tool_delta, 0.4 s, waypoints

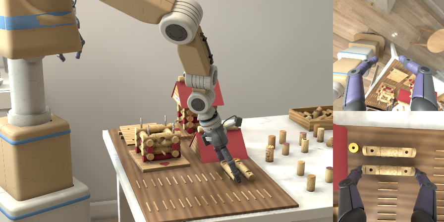R 177 629 1501, 36 93 9, 23 0 -97, 113, tips 0 -65 147, 0 65 147. L -356 388 2001, 0 100 0, 69 0 73, 48, tips 0 33 146, 0 -32 146. Base. Camera 658, 0 29 96, 100 1 0

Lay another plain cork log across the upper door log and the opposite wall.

R490463440500500498485t500538500i500442495 L500500500500500500499t500500500i500500500 B500500500
